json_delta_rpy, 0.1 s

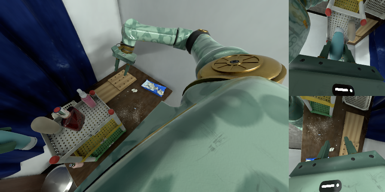R 472 -272 318, 11 43 -90, 89 35 28, 47. L 350 140 462, 1 -57 -82, 100 1 0, 39. Base. Head -47 57. Camera 85 -52 704, 37 -40 -84, -74 -68 0

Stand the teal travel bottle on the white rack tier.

{"left": {"position": {"x": -5.0, "y": -7.0, "z": -15.8}, "grip": 0.34}}
